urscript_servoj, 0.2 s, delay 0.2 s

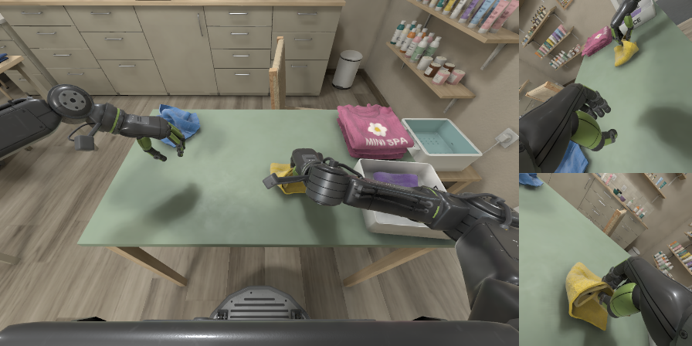R joints 54 40 -73 130 14 -92 76, 453 -107 62, 25 0 -97, 97 2 25, 3, tips 16 42 121, 22 61 126, 4 60 125, -13 55 122, -28 57 109. L joints 86 67 -89 97 122 -55 -51, 481 249 116, 5 -13 -99, -35 92 -14, 31, tips 15 -24 124, 21 -70 125, 4 -70 125, -12 -71 122, -27 -72 109. Torso joints 360. Base. Head 0 52. Camera 97 1 522, 62 0 -79, 0 -100 0
servoj([0.9503, 0.6982, -1.2679, 2.2744, 0.2428, -1.6029, 1.3285]) # right
rq_move(247) # right
set_thumb([0.016, 0.042, 0.121]) # right
set_index([0.022, 0.061, 0.126]) # right
set_middle([0.004, 0.060, 0.125]) # right
set_ring([-0.013, 0.055, 0.122]) # right
set_little([-0.028, 0.057, 0.109]) # right
servoj([1.5062, 1.1704, -1.5600, 1.6871, 2.1254, -0.9515, -0.8915]) # left
rq_move(173) # left
set_thumb([0.015, -0.024, 0.124]) # left
set_index([0.021, -0.070, 0.125]) # left
set_middle([0.004, -0.070, 0.125]) # left
set_ring([-0.012, -0.071, 0.122]) # left
set_little([-0.027, -0.072, 0.109]) # left
set_torso([0.360])
set_base([0.000, 0.000, 0.0000])
set_head([-0.0015, 0.9062])

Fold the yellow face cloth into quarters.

servoj([0.9236, 0.7022, -1.2835, 2.2713, 0.2075, -1.5870, 1.3384]) # right
rq_move(255) # right
set_thumb([0.018, 0.061, 0.113]) # right
set_index([0.020, 0.044, 0.120]) # right
set_middle([0.005, 0.050, 0.121]) # right
set_ring([-0.013, 0.052, 0.122]) # right
set_little([-0.028, 0.055, 0.109]) # right
set_thumb([0.015, -0.023, 0.124]) # left
set_little([-0.027, -0.073, 0.109]) # left
